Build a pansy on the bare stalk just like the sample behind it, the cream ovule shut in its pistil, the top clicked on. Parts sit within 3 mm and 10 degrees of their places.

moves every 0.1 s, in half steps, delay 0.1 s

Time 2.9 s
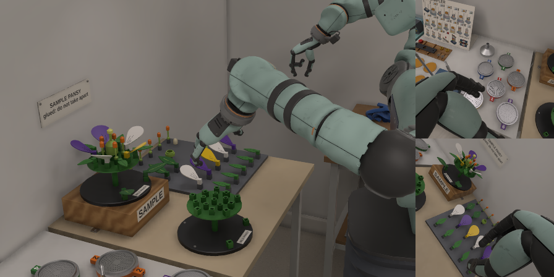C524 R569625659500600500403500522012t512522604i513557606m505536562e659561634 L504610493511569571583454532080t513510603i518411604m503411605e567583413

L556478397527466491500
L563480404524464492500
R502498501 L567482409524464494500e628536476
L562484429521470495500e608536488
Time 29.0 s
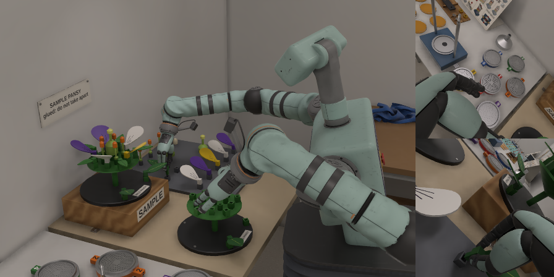C524 R459707674500600500457500410002t513528605i514549606m505537558e539656693 L499637504483548586564438547080t513510603i518411604m503411605e584635449

R510396497
R523396496
R543406492e532450524
R564426487e550456533
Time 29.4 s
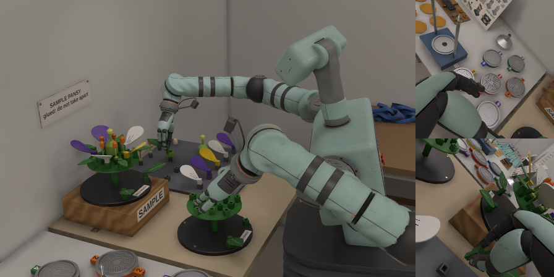C524 R462685673499600501457500410002t513528605i514549606m505537558e544645697 L499637504483548586564438547080t513510603i518411604m503411605e584635449

R569452485e557470531
R558474487
R537490492
R516498497
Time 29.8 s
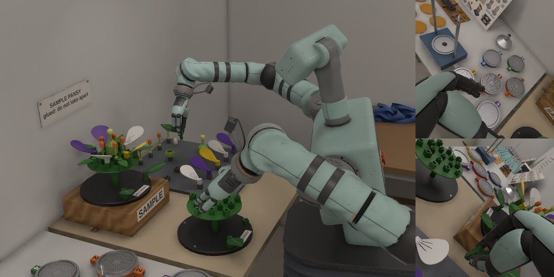C524 R475676670499600501457500410002t513528604i514549606m505537558e555640702 L500637504483548586564438546080t513510603i518411604m503411605e584634449

hold
hold
hold
B497502497
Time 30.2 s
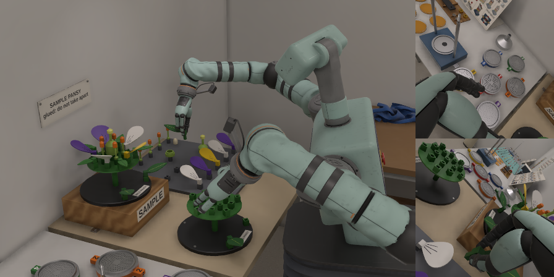C524 R476676670500600500457500410002t513528604i514549606m505537558e555640702 L499637504483548586564438547080t513510603i518411604m503411605e584634449

Rt501504499m500500499 B489509489
B479519478
B469527468
B462534461
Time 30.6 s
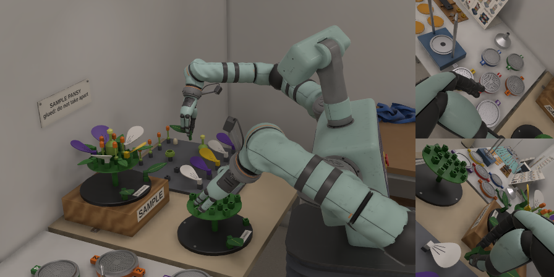C524 R485677670500600500453500412002t513528605i514549606m505537557e571640696 L501637503487548587566439544080t513510603i518411604m503411605e584635441

B458538457
B458538455
B460536457
B466531464
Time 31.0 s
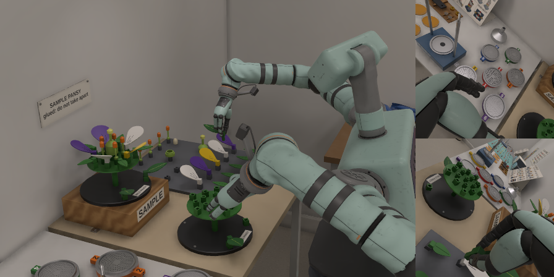C524 R514676662499600501442500419002t513528605i514549606m505537557e601640678 L507636494499547588571439534080t513510603i518411604m503411605e579634424

B474523473
B484514483
hold
hold
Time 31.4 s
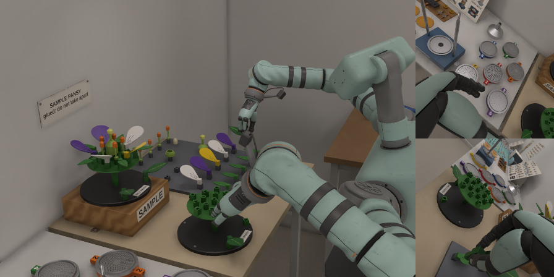C524 R529676656500600501436500423002t513528605i514549606m505537557e613640669 L509637489505547588573438529080t513510603i518411604m503411605e576634417

R500502506
hold
hold
hold
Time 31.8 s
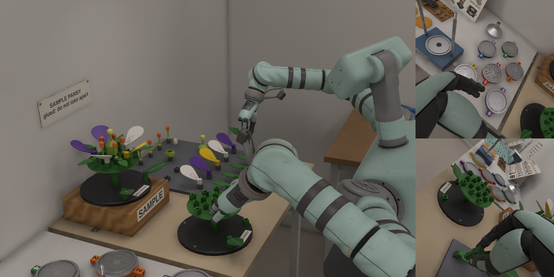C524 R528677658500600500436500423002t513528605i514549606m505537557e613640669 L508637491505548588573438529080t513510603i518411604m503411605e577634417

hold
hold
hold
R502506501e495518502 L502504501e491510501
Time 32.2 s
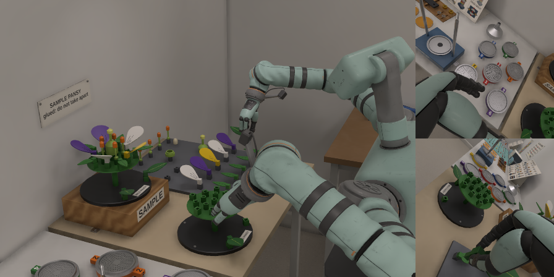C524 R528676657500600500436500423002t513528605i514549606m505537557e613640669 L509637491505548588573438529080t513510603i518411604m503411605e577634417

R501522498e492548505 L500520500e480538501
R500540500499500497500e488570509 L497536501499500497500e467570503
R497550501e490578511 L497548501e451600506
R497552501e493576512 L497552501e444618507
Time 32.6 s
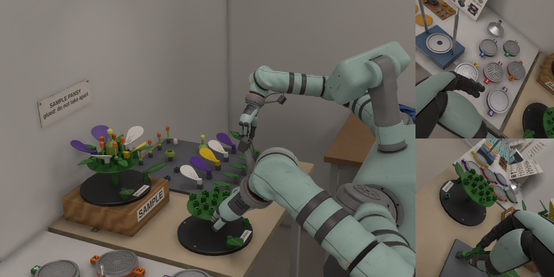C524 R528684657501600500436500423002t513528605i514549606m505537557e611653671 L508644491506548587572438530080t513510603i518411604m503411605e571649418

R503542499e496566511 L500542500e443610511
R505532498e496556511 L505534498e444594514
R505530498e494554511 L507532498e445586516
R504528499e494554511 L505530498e447578517
